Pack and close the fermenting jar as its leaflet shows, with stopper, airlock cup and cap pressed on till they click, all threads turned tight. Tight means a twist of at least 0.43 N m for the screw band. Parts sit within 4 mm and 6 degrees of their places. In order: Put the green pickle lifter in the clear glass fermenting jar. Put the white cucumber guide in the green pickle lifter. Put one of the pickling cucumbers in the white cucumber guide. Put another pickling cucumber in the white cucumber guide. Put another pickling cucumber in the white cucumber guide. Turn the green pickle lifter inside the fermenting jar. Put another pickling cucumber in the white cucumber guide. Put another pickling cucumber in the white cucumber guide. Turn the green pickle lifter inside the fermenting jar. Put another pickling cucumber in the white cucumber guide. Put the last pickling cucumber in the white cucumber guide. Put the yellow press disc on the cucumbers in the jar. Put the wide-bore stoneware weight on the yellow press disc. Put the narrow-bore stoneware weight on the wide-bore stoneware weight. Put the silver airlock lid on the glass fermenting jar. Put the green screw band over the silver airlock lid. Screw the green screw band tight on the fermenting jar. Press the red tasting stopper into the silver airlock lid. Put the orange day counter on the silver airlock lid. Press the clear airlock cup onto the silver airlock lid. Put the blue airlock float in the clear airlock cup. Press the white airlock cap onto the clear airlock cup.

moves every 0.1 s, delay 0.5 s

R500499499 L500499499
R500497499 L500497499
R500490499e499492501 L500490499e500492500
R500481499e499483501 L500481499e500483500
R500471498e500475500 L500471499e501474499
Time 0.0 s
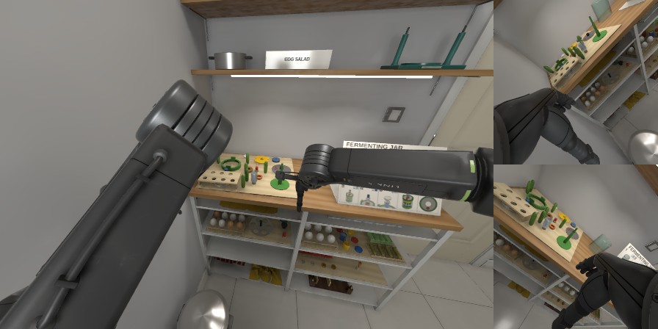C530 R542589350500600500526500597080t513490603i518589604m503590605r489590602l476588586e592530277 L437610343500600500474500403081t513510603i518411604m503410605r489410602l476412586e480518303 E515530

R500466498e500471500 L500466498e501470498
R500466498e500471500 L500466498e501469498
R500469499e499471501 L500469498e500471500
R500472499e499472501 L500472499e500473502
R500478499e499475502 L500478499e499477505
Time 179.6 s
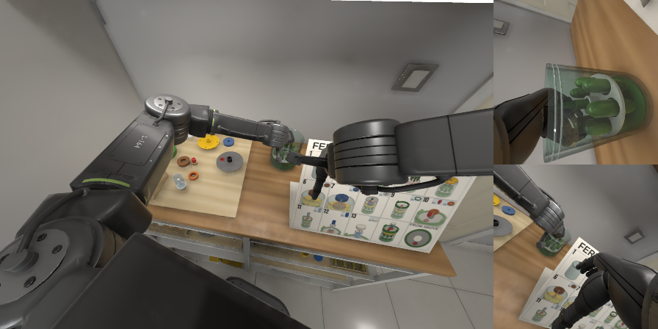C550 R543580307500600500540500591080t513490603i518589604m503590605r489590602l476588586e594503253 L535619380477580556408500461015t513474604i520446606m505447605r492465550l482466545e454558333 E524549

Lt500502500i500497500m500497500
hold
Li500499500m500498500r500500502l500500501
Lt500501500r500502503l500500502
Lt500501500m500499500l500500503
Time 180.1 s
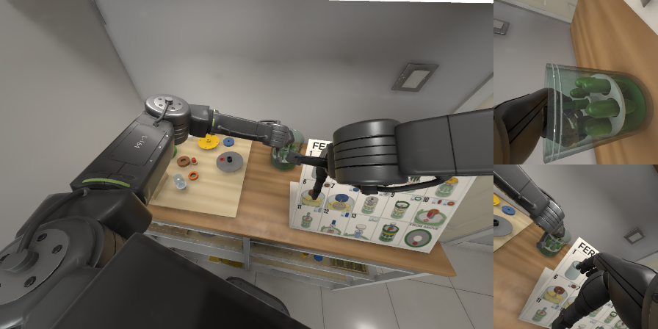C550 R543580307500600500540500591080t513490603i518589604m503590605r489590602l476588586e594503253 L535619380477580556408500461017t513475604i520445606m505447605r492465550l482466545e454558332 E524549

Lr500501502l500500502
L499493499
L499482499t500501500r500499501l500501501
L499467499
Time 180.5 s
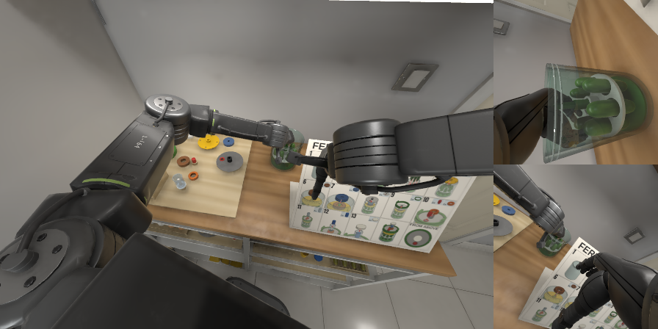C550 R543580307500600500540500591080t513490603i518589604m503590605r489590602l476588586e594503253 L535619380477580556408500461021t513477604i520443606m505444605r492466551l482466546e454558332 E524549

L500453499
L500448499
L500453498r500500501l500500501e497473499
L500465498e499480499
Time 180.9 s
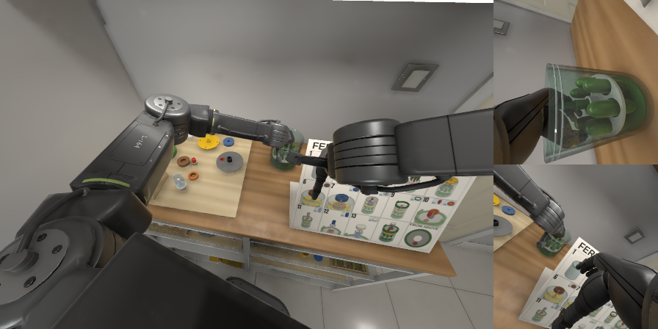C550 R543580307500600500540500591080t513490603i518589604m503590605r489590602l476588586e594503253 L535617380477580556408500461021t513477604i520443606m505443605r492467553l482466548e454557332 E524549

L500479499i500501500r500500501
Lr500500501
Ll501500501
hold
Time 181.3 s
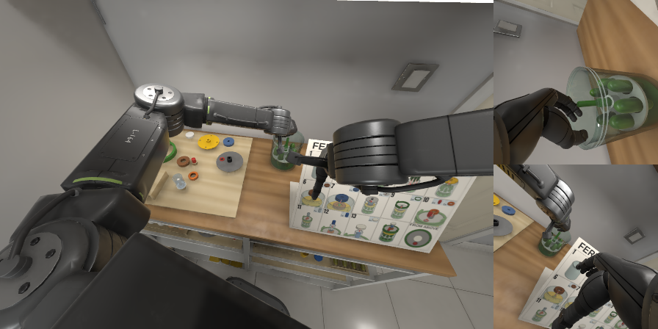C550 R543580307500600500540500591080t513490603i518589604m503590605r489590602l476588586e594503253 L535605380477580556408500461022t512478604i520443606m505443605r492466554l482467548e452552333 E524549

hold
L487497501500499500500t500503500i500497500m500497500
L472496503500498501500t500509500i500491500m500492500
L453494507500497501500m500492500
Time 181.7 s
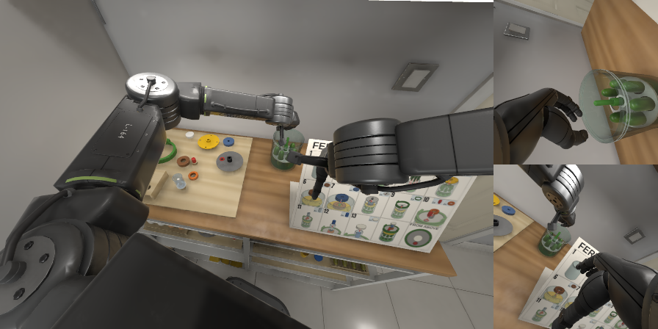C550 R543580307500600500540500591080t513490603i518589604m503590605r489590602l476588586e594503253 L535598380477580556408500461022t512478604i520444606m505443605r492466555l482467549e451546332 E524549

L439493509499496502500
L431492511499496502500e447495489
L427492511499495502500e445493485
L425492512499495502500
L425494511499495502500
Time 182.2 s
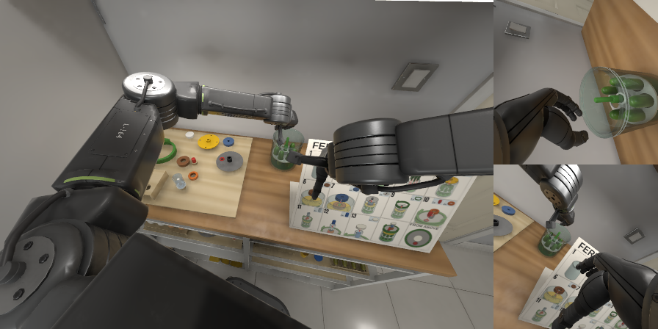C550 R543580307500600500540500591080t513490603i518589604m503590605r489590602l476588586e594503253 L530598381476580555408500460031t512482604i520439606m505439605r492466555l482467550e446546332 E524549

L425494512499495502500
L425495512499495502500
L424496512499495502500
L425496511499495502500
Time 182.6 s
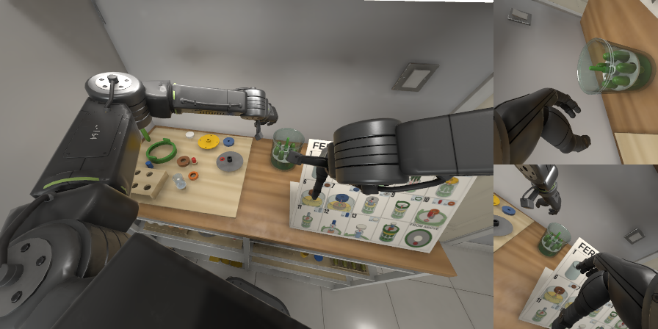C550 R543580307500600500540500591080t513490603i518589604m503590605r489590602l476588586e594503253 L513596384473580554410498457039t512487604i520435606m505435605r492466555l482467550e433545329 E524549

L425497511499495502500e463504472
L425497511499495502500e466505472
L425498512499495502500e470506473
L425499512499495502500e473506473
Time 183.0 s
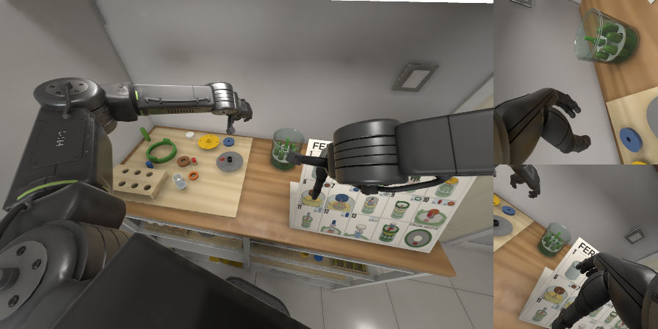C550 R543580307500600500540500591080t513490603i518589604m503590605r489590602l476588586e594503253 L490594388469580552412496452039t512487604i520435606m505435605r492466555l482467550e416545322 E524549

L425500512499495502500
L425501511499495502500
L425502511499495502500
L425503511499495502500
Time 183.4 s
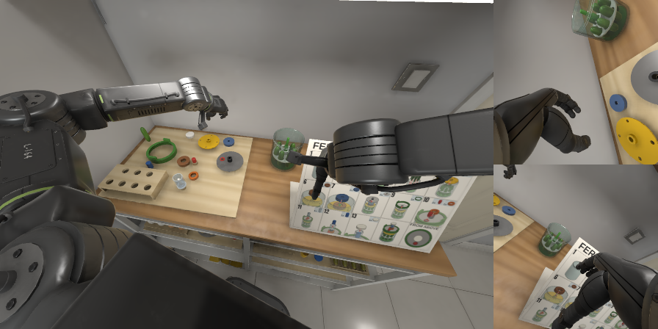C550 R543580307500600500540500591080t513490603i518589604m503590605r489590602l476588586e594503253 L466593392465580549415494448039t512487604i520435606m505435605r492466555l482467550e404547313 E524549

L425505511499495502500
L425507511499495502500
L426509511499495502500
L426510511499495502500
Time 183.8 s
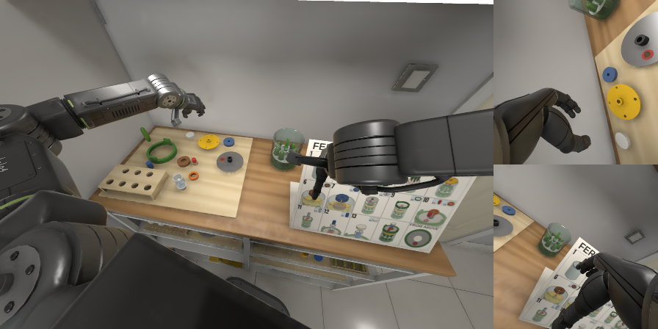C550 R543580307500600500540500591080t513490603i518589604m503590605r489590602l476588586e595504253 L440594396461580546418492444039t512487604i520435606m505435605r492466555l482467550e394550303 E524549

L426512511499495502500
L426513511500495502500
L429516511500495502500
L435519510500495503500
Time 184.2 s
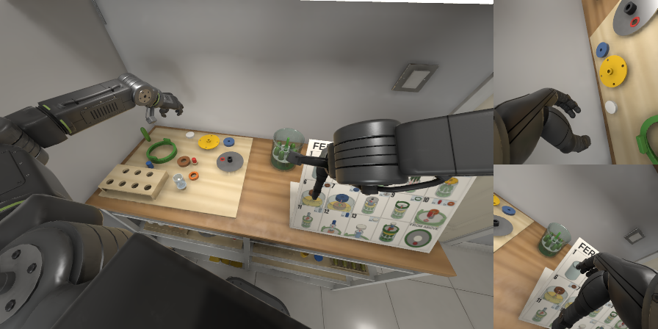C550 R543580307500600500540500591080t513490603i518589604m503590605r489590602l476588586e595504253 L420596399458580543420490440039t512487604i520435606m505435605r492466555l482467550e392551299 E524549

L452524507
L470527504
L486521501
hold
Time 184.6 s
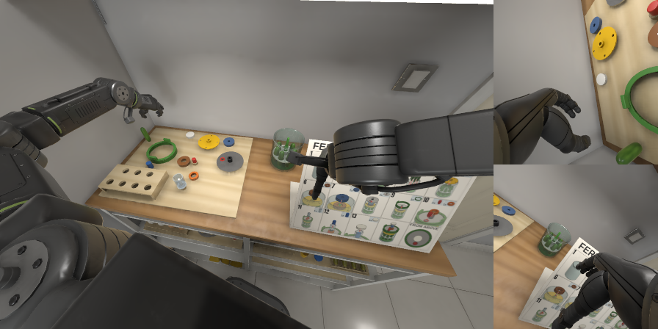C550 R543580307500600500540500591080t513490603i518589604m503590605r489590602l476588586e595504253 L394600403454580539424488436039t512487604i520435606m505435605r492466555l482467550e392553300 E524549

L499504498
hold
hold
hold
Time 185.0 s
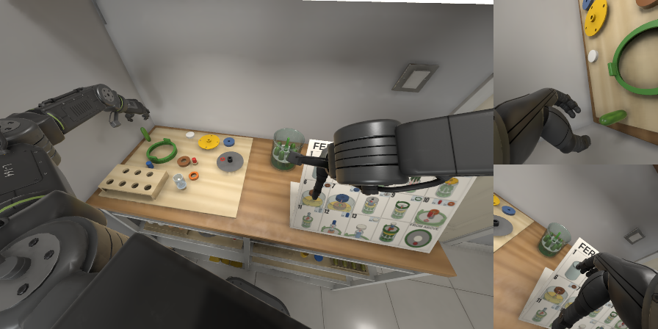C550 R543580307500600500540500591080t513490603i518589604m503590605r489590602l476588586e595504253 L379608406452579538426486434039t512487604i520435606m505435605r492466555l482467550e395555304 E524549

hold
hold
L503498498
hold
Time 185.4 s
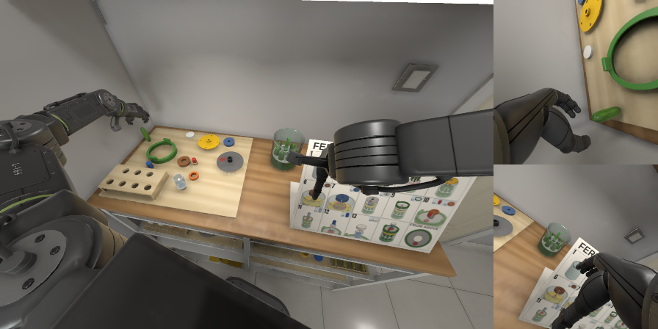C550 R543580307500600500540500591080t513490603i518589604m503590605r489590602l476588586e595504253 L378610406451579538427486434039t512487604i520435606m505435605r492466555l482467550e396555304 E524549

L503498498
hold
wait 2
L501509498t500495500i500506500m500505500
L501520498t500489500i500511500m500511500
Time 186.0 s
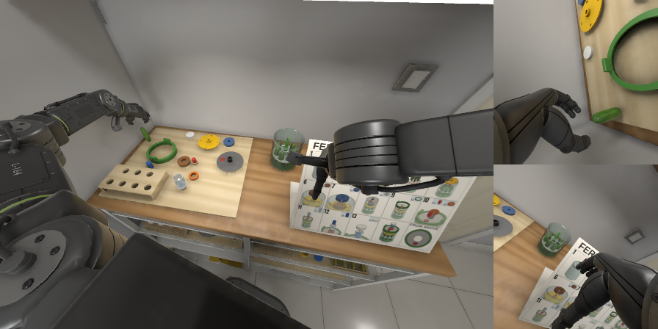C550 R543580307500600500540500591080t513490603i518589604m503590605r489590602l476588586e595504253 L379610406451579538427486434039t512487604i520435606m505435605r492466555l482467550e395555304 E524549

L501529498t500488500i500512500m500512500
L501529498t500496499i500502499m500502499
L501521498t500501500i500503500m500502500
Lt500498500i500502500m500502500
L501504498t500498500
